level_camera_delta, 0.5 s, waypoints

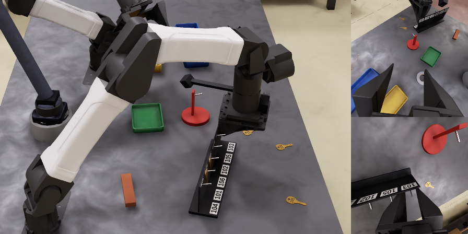R 108 807 1034, 2 98 21, 23 -21 95, 26. L -52 712 1302, 47 68 -56, -81 9 -57, 75. Camera 868, 0 60 80, 100 0 0

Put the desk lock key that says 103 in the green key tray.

R500498500500500499492
